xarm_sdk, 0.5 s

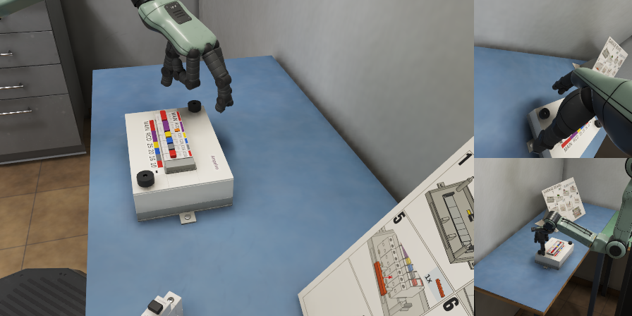R 349 -369 108, 0 0 -100, -12 -99 0, 115, tips 20 -13 147, 31 126 149, 8 125 150, -14 49 80. Base. Camera -196 -732 451, 71 35 -61, 46 -89 3
arm.set_servo_cartesian([349.4, -369.4, 107.9, 180.0, 0.0, -6.9])
arm.set_gripper_position(850)
arm.move_thumb(19.9, -13.0, 147.4)
arm.move_index(30.7, 125.9, 149.0)
arm.move_middle(7.9, 125.2, 150.1)
arm.move_ring(-13.7, 48.7, 79.9)
base.move(0.0, 0.0, 0.0)

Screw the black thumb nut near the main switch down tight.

arm.set_servo_cartesian([349.4, -369.5, 110.3, 180.1, 0.2, 15.3])
arm.set_gripper_position(654)
arm.move_thumb(19.4, 5.4, 148.6)
arm.move_index(30.6, 109.5, 150.3)
arm.move_middle(7.9, 111.8, 150.0)
arm.move_ring(-13.7, 48.7, 80.0)
base.move(-0.1, 0.0, 0.0)
